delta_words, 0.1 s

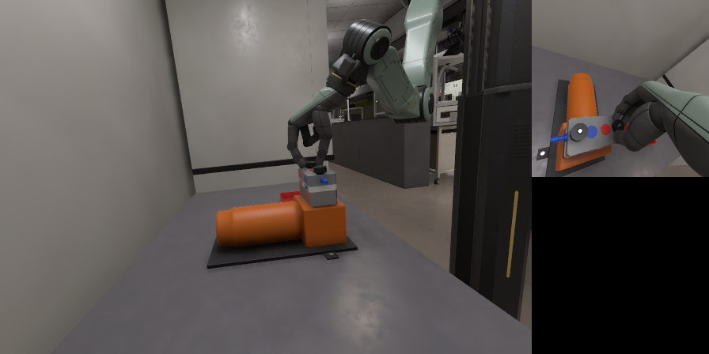R 99 79 564, -1 100 -1, -83 0 56, 16, tips 13 39 148, 32 72 149, 9 75 150, -13 52 68. Camera 260, -2 19 98, 100 10 0

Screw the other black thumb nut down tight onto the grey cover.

R up 2 away 1 cw 4 tipright 1 close 13t501499500i500501500m500501500r500499500
